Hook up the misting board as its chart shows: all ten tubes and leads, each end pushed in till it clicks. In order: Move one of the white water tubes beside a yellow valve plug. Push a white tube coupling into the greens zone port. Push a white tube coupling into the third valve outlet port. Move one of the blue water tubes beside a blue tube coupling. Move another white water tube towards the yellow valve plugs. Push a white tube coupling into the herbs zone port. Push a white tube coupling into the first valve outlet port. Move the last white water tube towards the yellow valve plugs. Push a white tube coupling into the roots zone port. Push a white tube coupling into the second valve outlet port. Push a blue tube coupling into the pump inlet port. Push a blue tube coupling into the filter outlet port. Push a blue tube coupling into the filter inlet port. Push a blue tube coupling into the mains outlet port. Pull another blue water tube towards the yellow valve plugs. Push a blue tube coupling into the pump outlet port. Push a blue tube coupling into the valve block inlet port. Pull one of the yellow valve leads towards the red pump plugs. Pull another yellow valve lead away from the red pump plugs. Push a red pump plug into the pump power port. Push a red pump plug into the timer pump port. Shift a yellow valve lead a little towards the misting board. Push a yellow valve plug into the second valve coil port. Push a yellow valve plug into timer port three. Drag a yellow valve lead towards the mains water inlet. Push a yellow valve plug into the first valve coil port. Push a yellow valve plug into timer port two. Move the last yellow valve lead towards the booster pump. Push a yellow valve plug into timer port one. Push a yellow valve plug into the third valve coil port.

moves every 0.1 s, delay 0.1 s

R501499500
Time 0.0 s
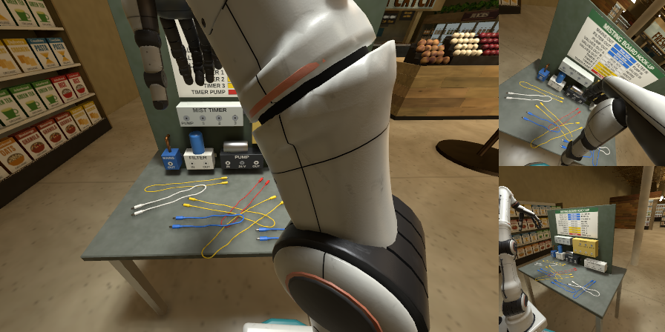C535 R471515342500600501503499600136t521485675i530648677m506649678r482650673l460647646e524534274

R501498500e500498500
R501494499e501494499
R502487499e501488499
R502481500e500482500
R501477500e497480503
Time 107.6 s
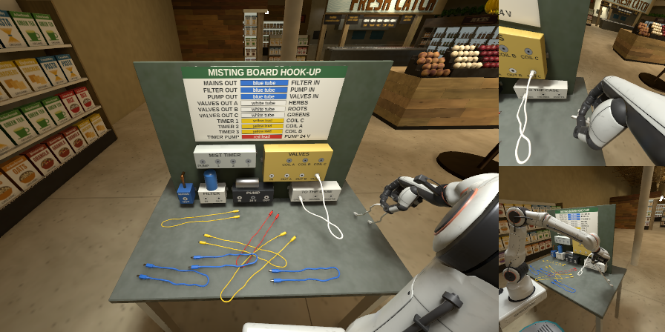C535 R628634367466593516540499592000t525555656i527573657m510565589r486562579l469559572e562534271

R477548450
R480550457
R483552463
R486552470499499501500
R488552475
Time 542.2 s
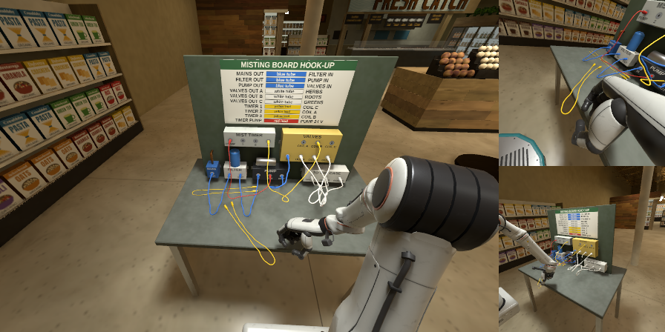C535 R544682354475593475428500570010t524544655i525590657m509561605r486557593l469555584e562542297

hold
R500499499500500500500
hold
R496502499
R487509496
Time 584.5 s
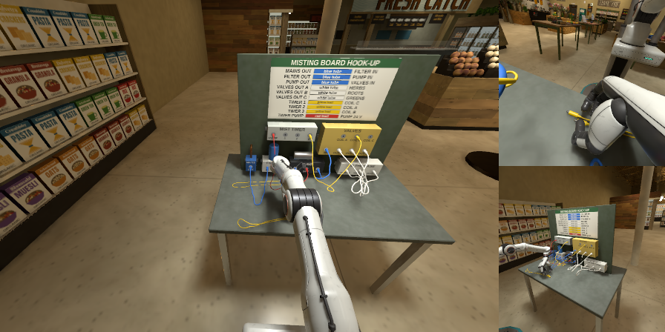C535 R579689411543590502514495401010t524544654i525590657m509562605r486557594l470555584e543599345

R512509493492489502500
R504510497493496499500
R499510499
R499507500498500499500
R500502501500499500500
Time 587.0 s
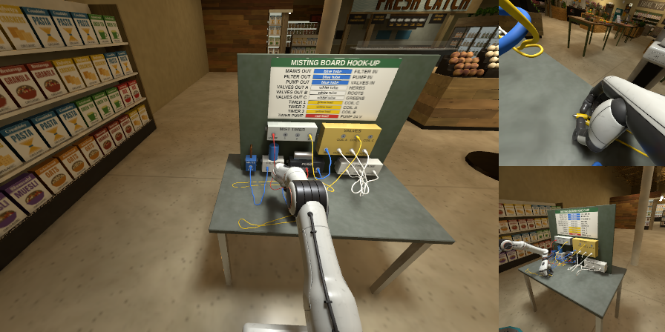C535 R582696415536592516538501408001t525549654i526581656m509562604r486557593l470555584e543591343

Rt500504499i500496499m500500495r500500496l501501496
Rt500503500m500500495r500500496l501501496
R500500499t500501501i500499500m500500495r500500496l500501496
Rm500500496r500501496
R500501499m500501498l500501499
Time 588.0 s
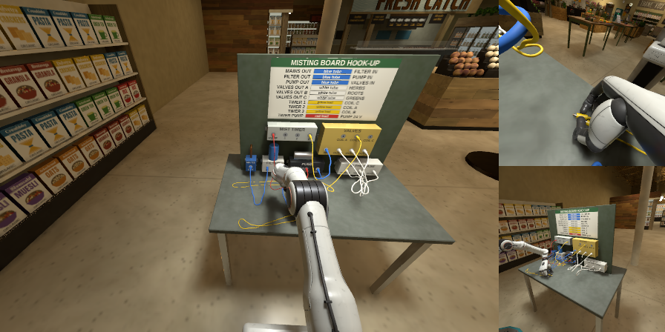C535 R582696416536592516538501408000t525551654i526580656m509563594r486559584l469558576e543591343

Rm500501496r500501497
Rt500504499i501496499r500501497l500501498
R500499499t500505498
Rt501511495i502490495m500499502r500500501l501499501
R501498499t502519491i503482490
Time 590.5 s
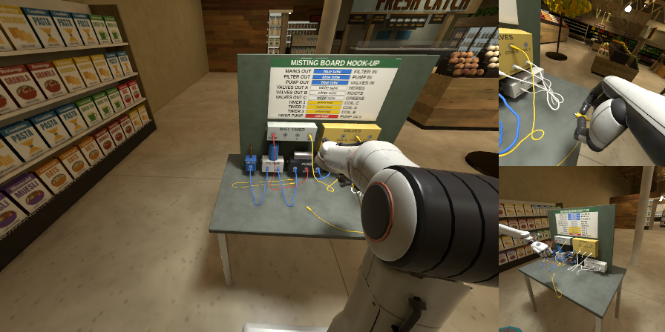C535 R612627399518592534598483496000t523553654i526579657m509564589r486561579l469559572e548534282

Rt505521488i504480487
Rt504517490i503484490m500500499r500501499l500501499
Rt503512493i502488493m500501498r500502498l500501498
Rt503509495i502491495r500501499l500501499
Rm500500501l501500500
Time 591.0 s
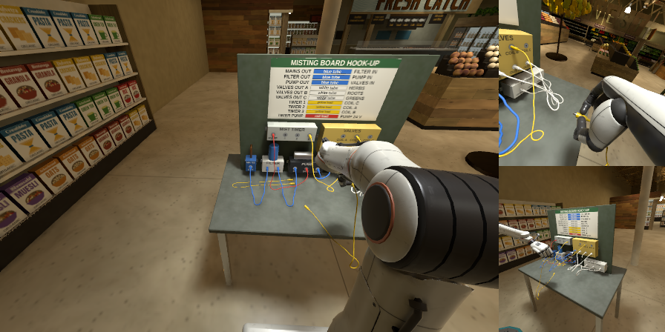C535 R612627399518592534598482496000t524552654i526579657m509565587r486562578l468560571e548534282

R500500499
hold
hold
hold
Rt502510495r500499501l501499501
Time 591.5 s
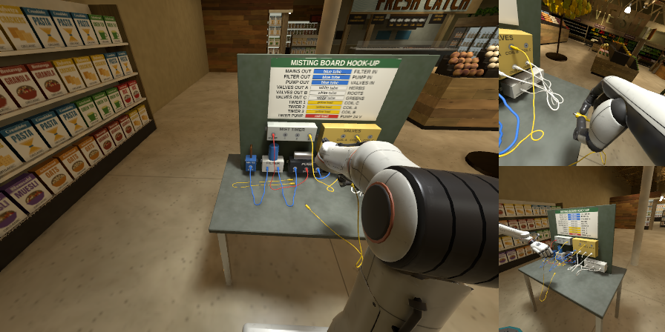C535 R612627399518592534598482496000t524552654i526579657m509565588r486562578l468560571e548534282

B505500500
B517500500
B532499500
B545499500
B552498500
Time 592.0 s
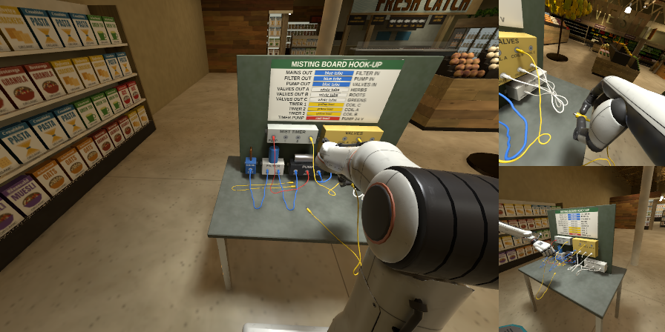C535 R612626399518592534598482496000t524552654i526579657m509565588r486561579l469559572e548534282

B553498500
B550499500
B539500500
B526500500
hold
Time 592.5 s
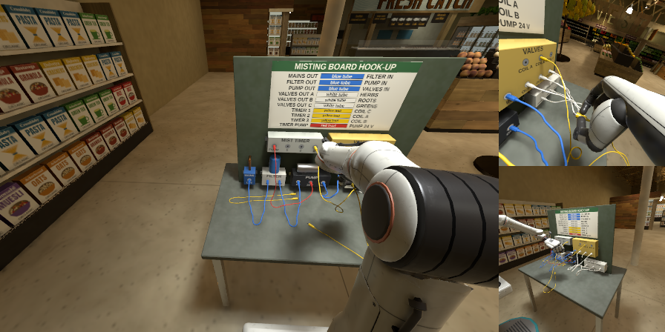C535 R612627399518593533598482496000t524552654i526579657m509565588r486561579l469559572e548534281

hold
hold
hold
hold
hold
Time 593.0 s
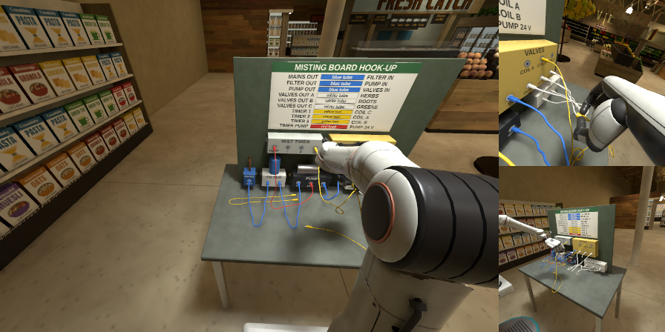C535 R612627399518592534598482496000t524552654i526579657m509565588r486561579l469559572e548534282

hold
hold
R502498502
R506496506
R516492517
R524488528
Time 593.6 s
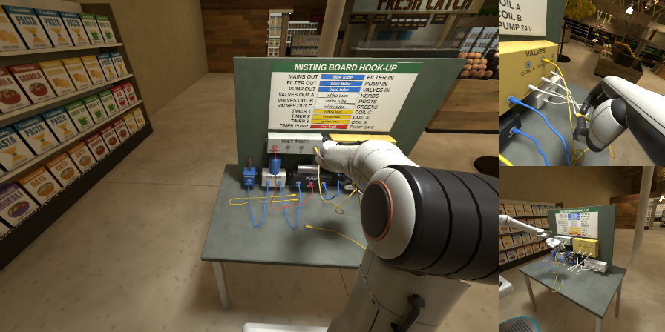C535 R614626401518592534598482495000t524552654i526579657m509565588r486561579l469559572e549535285

R527487536
R528486538t503512494i502489494m500499501
R527486540t503515492i502487492
R525487540501499499500t504517491i503485491
R519489538t504519489i504483489
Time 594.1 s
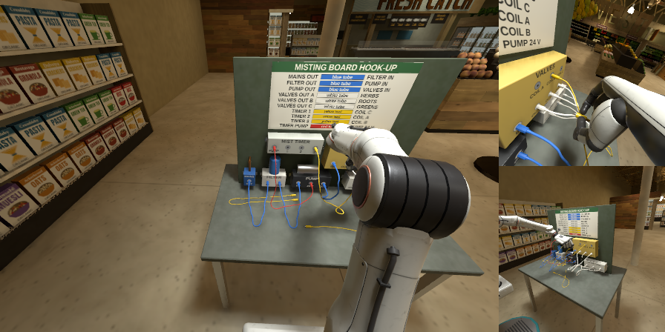C535 R628619422517593533598483496000t525552654i526579657m509564589r486561579l469559572e557544303

R514492534t504521488i504481488
R509494528502500499500t504522487i504480487
R505497520
R501498510
Rt503520489i502481488m500500499
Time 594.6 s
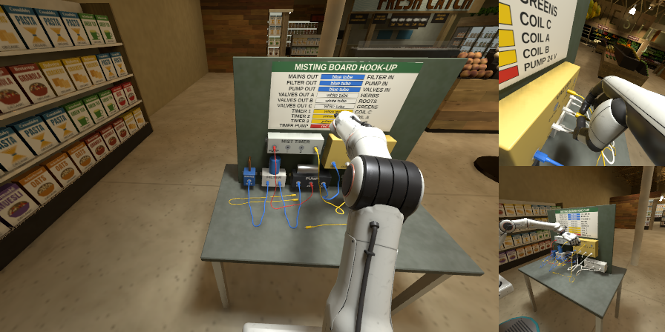C535 R634616437518593533598483496000t525552654i528579657m509564589r486561579l469559572e560552314

Rt503518490i502483489
R499498499t502514493i500487492m500501498r499501498l500501499
Rt502509495i500491495
R500499500r499501499
R499499509502499500500m500500501l501500501
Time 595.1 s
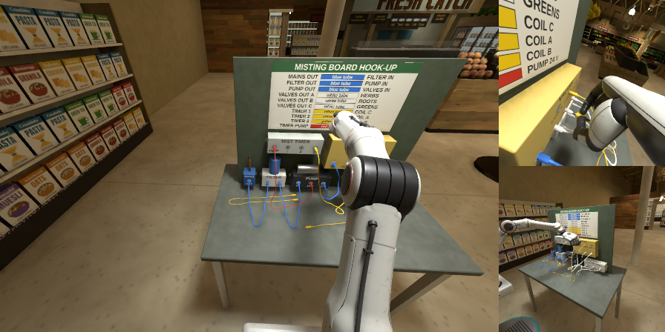C535 R634616438518592534598482496000t525552654i526579657m509565587r485562578l468560571e560552314

R499499520503498500500
R499499520502498500500i501492495r500500501
R499500514t502512494i501490494l501499501
R500498507
R500498505t502510495i501492496
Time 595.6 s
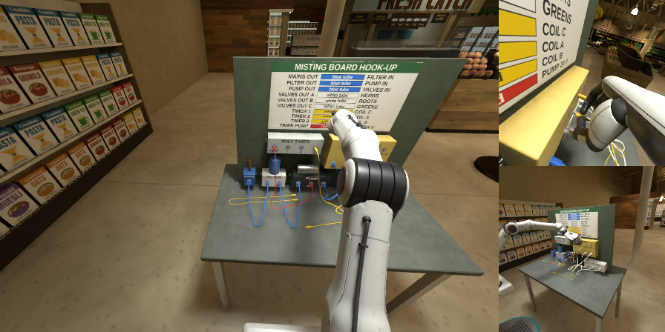C535 R634616446517591537598482498000t525552654i526579656m509565588r485562579l469559572e561558320

R500499504
R500499503
R500499502t502511495i502491495
R499499501t503513493i503488493
Rt503516492i503486492
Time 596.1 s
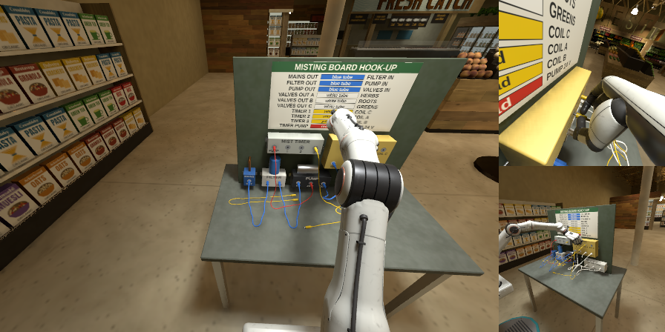C535 R634616448517591537598482498000t525552654i526579657m509565588r485562579l469559572e561559321

Rt503518490i503484490
Rt504520489i503482488
Rt504521488i502479486
hold
R500499501i504480487
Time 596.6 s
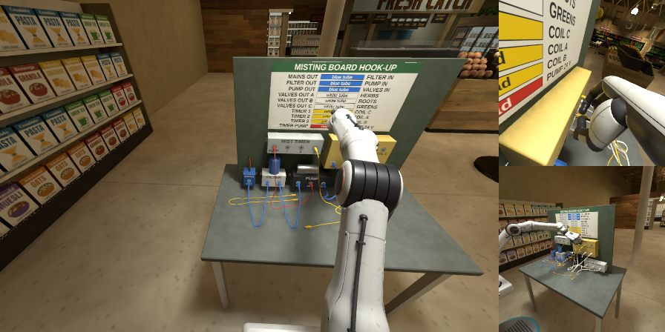C535 R634616448517591537598482498000t524552654i526579657m509565588r485562579l469559572e561559321

R500499503500501500500
R499498505500503500500
R498498507499503500500
R499498507499502499500
R499498507500502499500
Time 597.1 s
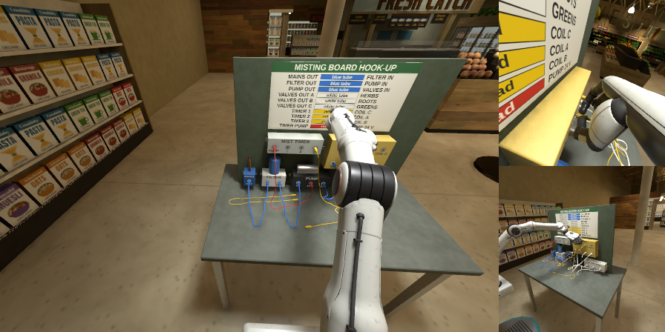C535 R634616450518592536598483494000t524553654i528579657m509565588r485562579l469559572e562563325

hold
hold
hold
R500498501
R500498500t505516491i502484490
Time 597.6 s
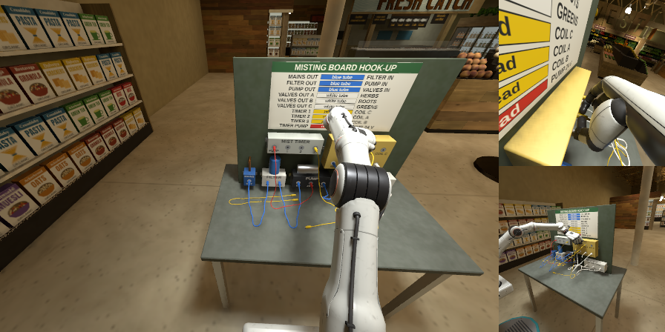C535 R634616450519592535598482493000t524553654i528579657m509565588r485562579l469559572e561564326

R500498499t501506497i500494497
R499498500500500500500t499500500i499500500l500500501
Rt499499500i499502500l500500501
Rt501498500i500502500l501500500
Rt501497500i500503500l501500500
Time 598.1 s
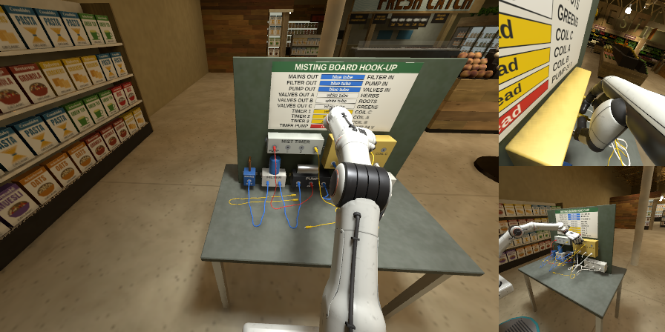C535 R634616450519592535598482493000t523552654i528581657m509565588r485562579l468559573e561564326

Rt500494500i499507500m500499503r500499502l501499501
Rt500493500i498509499m500498509r500500505l500499502
Ri498506500m500497510r500498506l501497508
Rm500499510r500497509l501499505
Ri499500500m500500507r500497507
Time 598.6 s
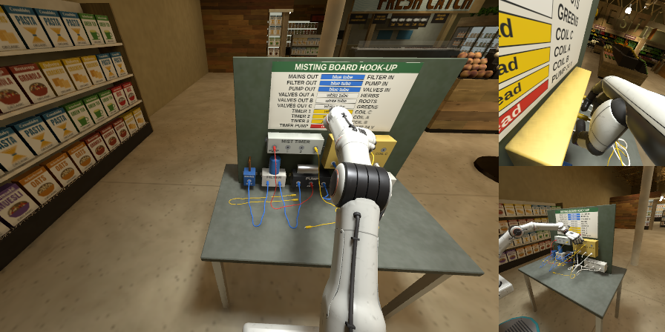C535 R634616450519592535598482493011t524544654i525590657m509561600r486559587l469556579e561564326

Rt501500501m500500505r500498505l501500502
Rr500500503
Rm500500502r500500502l500500502
Rr500500502l500500502
R500499498t500497500i500503500l500500502
R499497493t499492500i499507500l501500502
R499496487
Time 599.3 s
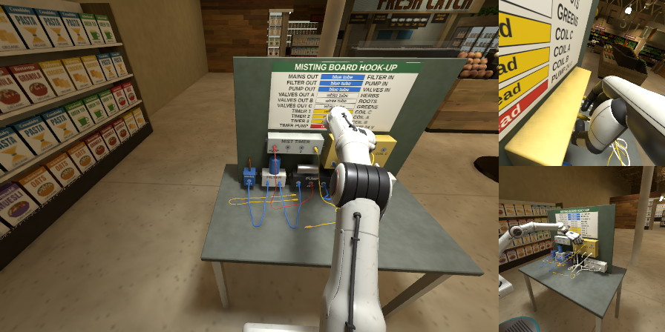C535 R634616450519592535598482493013t524542655i525592656m509562605r486557594l469556583e561563325

R498493479l501499501
R496493472
R492493459497497501500l500499501
R487496448494494501500
R484500443494491501500
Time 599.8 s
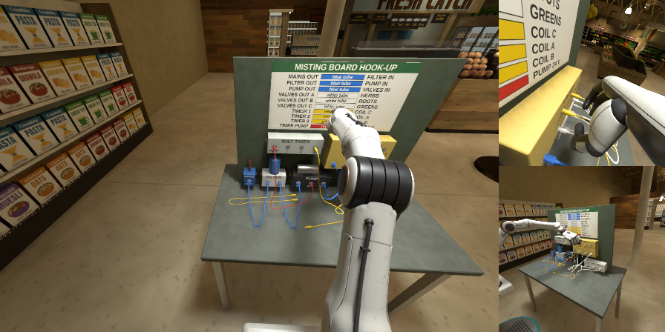C535 R631613434518592534598482496022t524536655i524597657m509562605r486557594l469555584e558547307

R481506444494488501500l501500500
R480511444495486502500
R479514445496486502500
R477517447497486502500
R476521450498485502500
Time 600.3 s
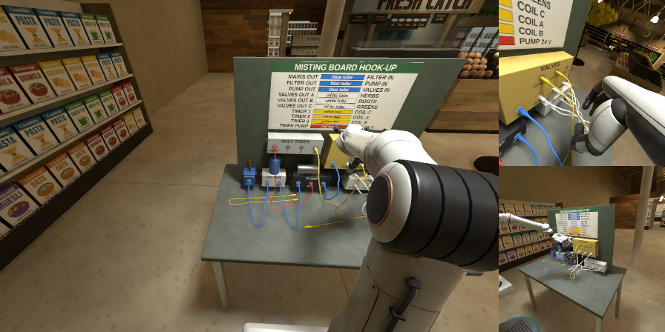C535 R620619404510595530596483521022t524536655i524597657m509562605r486557594l470555584e550533278

R475526453499484502500
R474531457499484503500
R473537464500484504500
R473542472501484505500
R472548481500483506500
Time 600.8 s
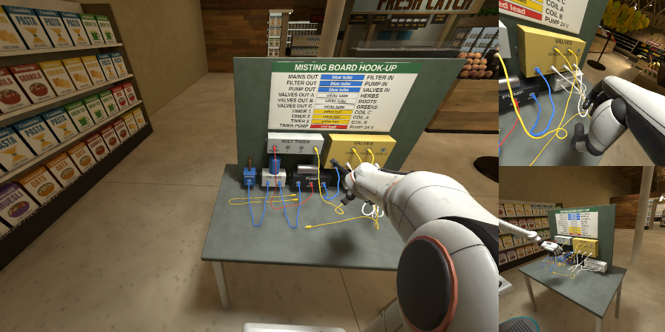C535 R606636382497595531586486549022t524536655i524597657m509562605r486557594l470555584e543531259

R473552490500483506500
R476554500501485507500
R475556507501485508500
R477556513502486509500
R479553515502487508500
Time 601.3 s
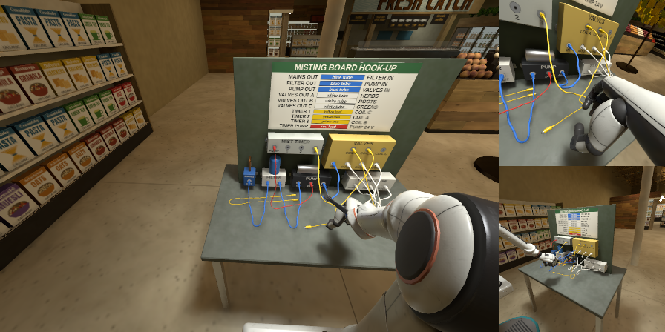C535 R590664380477593528568495573022t524536655i524597657m509562605r486557594l470555584e553533276

R483548516503489507500
R486541515504491506500
R489532512503493505500
R492523509501496503500
R496512505501498502500
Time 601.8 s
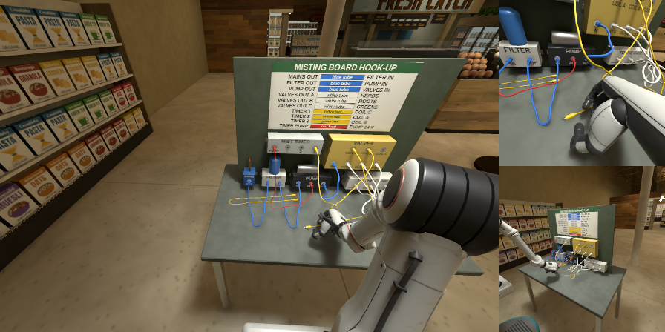C535 R581686386462589526554499584022t524536655i524597657m509562605r486557594l470555584e566543297

hold
hold
hold
hold
hold
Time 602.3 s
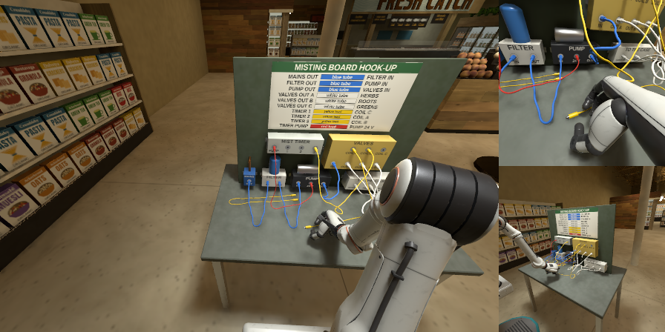C535 R580688388460588526554499584022t524536655i524597657m509562605r486557594l470555584e567544298

hold
hold
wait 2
R494507514500500499500
R489514525499499499500
R491517519
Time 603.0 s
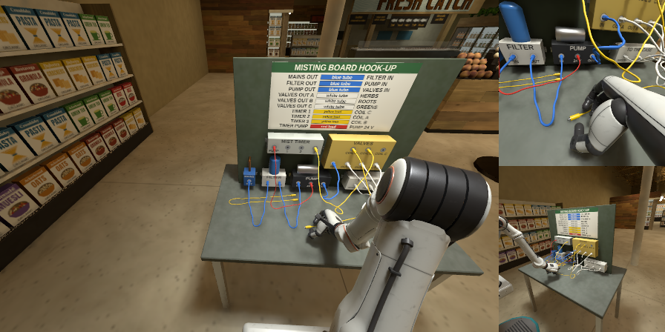C535 R578691393461588525553499585022t524536655i524597657m509562605r486557594l470555584e567546303

R498513506
R500510500
R500507499
R500504500
R500501499
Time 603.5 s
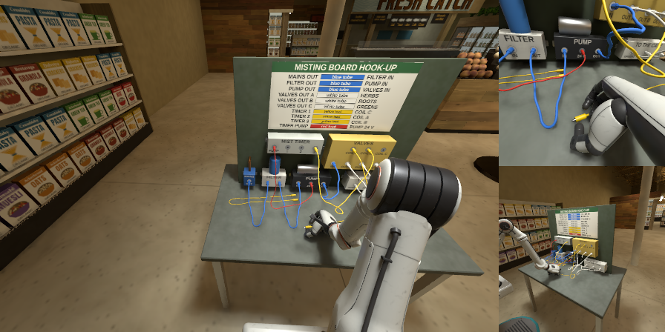C535 R577696395461589525553499585022t524536655i524597656m509562605r486557594l470555584e568550308

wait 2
Rt500503500i500497500
Rt501505500i501495500
hold
R500500500t500503500i500495500
R500500500i500495500
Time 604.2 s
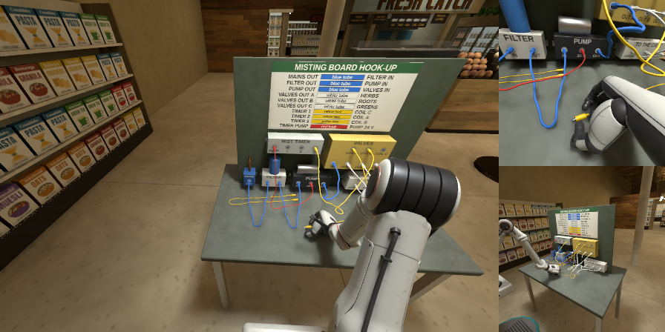C535 R577696395461589525553499585015t525540655i525592656m509562605r486557594l470555584e568550308

R500501499t500502500i501495500
Rt500503500i501495500
Rt499503500i500495500
Rt499504500i500495500
R500500500t499504500i500495500
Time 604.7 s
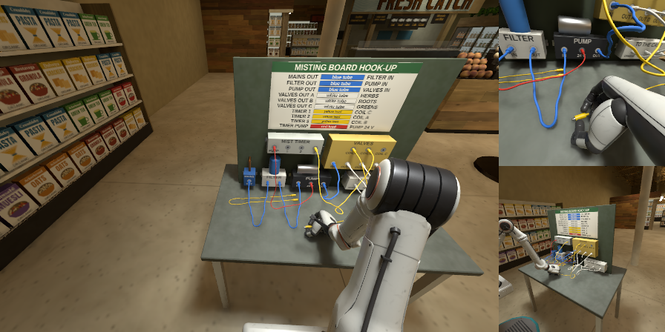C535 R577697395461589525553499585008t525544654i525584656m509562605r486557594l470555584e568550308

Rt500504500i501495500
Rt500504500i501495500
Rt500504500i501495500
Rt499500500i500499500
Rt499501499i500498498m500500498r500500498l500500499
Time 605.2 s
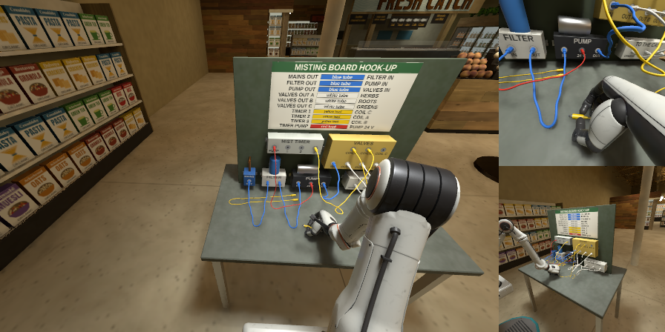C535 R577697395461589525553499585000t525548655i526578657m509562605r486557594l470555584e568550308

Rt499503498i500497497m500499495r500500496l501500496
Rt500503499r500500496l501501496
Rt500505499i501496499m500500495r500500496l501501496
R500500499t500504499i500497500m500500495r500500496l501501496
Ri500498500m500500496r500500496
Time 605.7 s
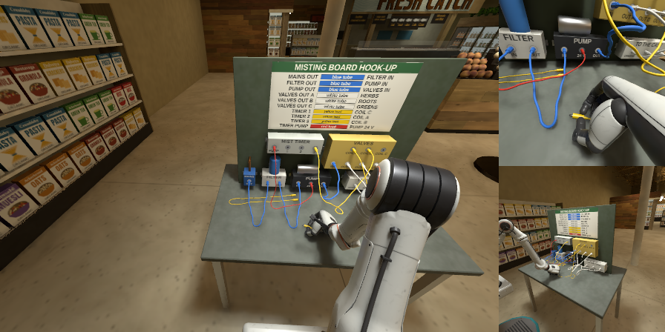C535 R577697395461589525553499585000t525549654i526577656m509561599r486557589l470556579e568550308

Ri500497499m500500496r500501496l500501497
Rm500500496r500501496l500501497
Rm500501496r500501496l500501497
Rm500501497r500501497
Rm500501497r499501497l500501498
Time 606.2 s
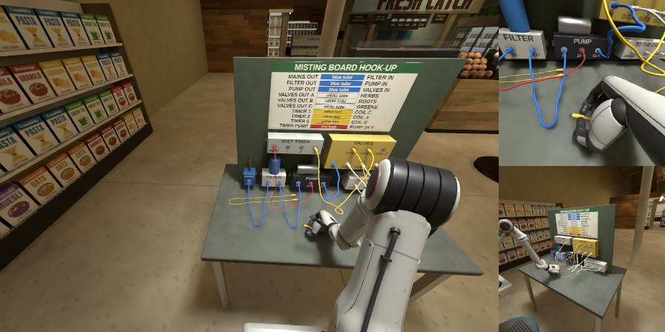C535 R577697395461589525553499585000t525549654i526577656m510562592r486558582l470558574e568550308

R500499499t500506498i501495498m500502499r499502499l500501499
Rt501513494i502488493m500501501r499502501l500500501
R499497499t502519491i504483490r500501501
R499492499t502515493i503487493m500500499r500501498l500500499
R501485497t501511495i502490495m500501497r500501497l500501498
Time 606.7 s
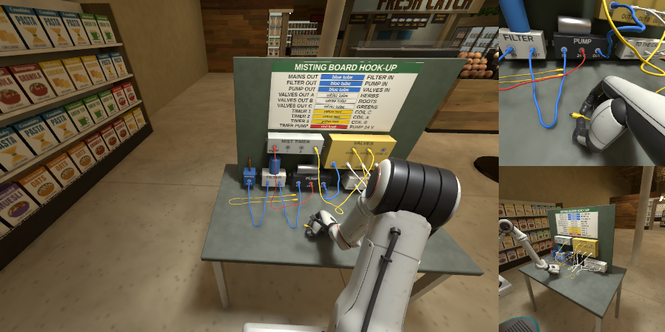C535 R577696395461589525553499585000t525550654i526577656m510563591r486560582l469558574e568549307

R505476481501502500500
R510468466501504500500t500511495
R513466466500504500500t501512495i502489495
R514467476500503500500t501514493i502487493m500500501
R514468482499503501500t502517492i503485492
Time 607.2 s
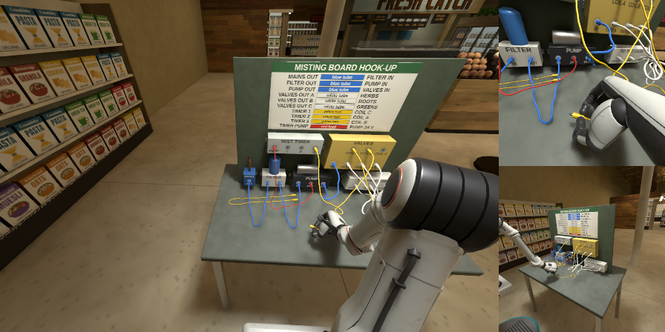C535 R582681383463588528558498582000t525550655i527576656m510564588r486561579l468559572e562538289

R514467482499503501500t502519490i504483490
R514467482499503500500t502521488i504481488
R513468482499502500500t502523487i504479486
R511465487500503500500
R509463491500504500500
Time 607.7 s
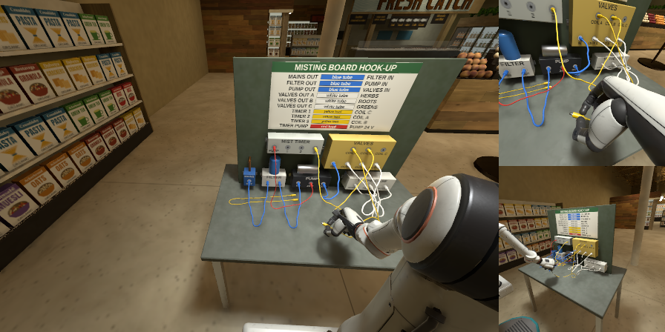C535 R590664373464588531562498578000t525551655i527576657m510564589r486561579l468559572e552532270

R507462493499504500500
R507461494499504500500
R507461494499504500500
R506462496500504500500
R500465507504505495500
